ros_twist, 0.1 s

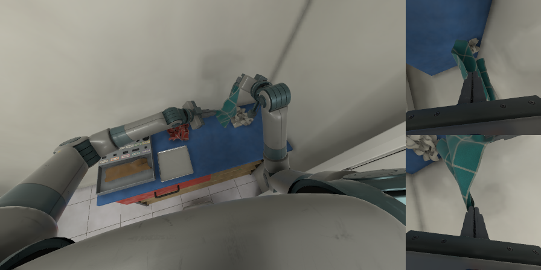R 626 -294 1188, 90 0 -44, 23 86 46, 2. L 609 -175 1015, 36 -80 -48, 92 22 32, 2. Base. Head -12 58. Camera 123 -15 1609, 51 -11 -85, -21 -98 0

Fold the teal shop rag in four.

right_twist: {linear: {x: 0.000, y: 0.005, z: -0.009}, angular: {x: 0.44, y: 0.07, z: -0.21}}
right_gripper: {position: 0.002}
left_twist: {linear: {x: -0.003, y: 0.094, z: 0.071}, angular: {x: 0.34, y: -0.36, z: 0.29}}
left_gripper: {position: 0.000}
cmd_vel: {linear: {x: 0.000, y: 0.000}, angular: {z: 0.00}}
head: {pan: 0.00, tilt: 0.00}
